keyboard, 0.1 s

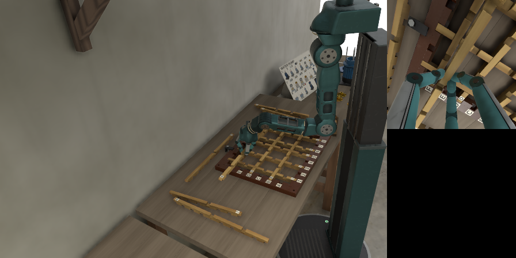R 152 996 1342, -14 98 10, 80 17 -58, 7, tips 0 -23 152, 5 3 151, -6 3 147. Base. Camera 1072, -6 52 85, 99 12 0

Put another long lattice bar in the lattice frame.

> z17 B 0 0 1.3
